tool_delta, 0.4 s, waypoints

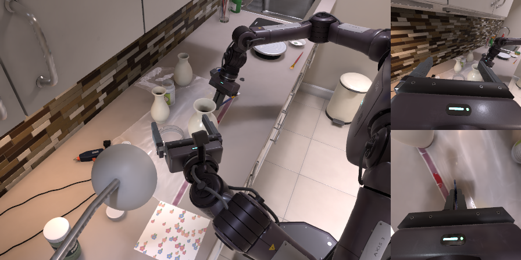R 115 787 922, -28 92 -26, -71 -2 71, 5. L -13 484 498, -31 7 95, 95 4 30, 110. Camera 827, 3 71 71, 100 -4 0

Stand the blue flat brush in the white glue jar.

R572545420476545505495 L500501500500500500500
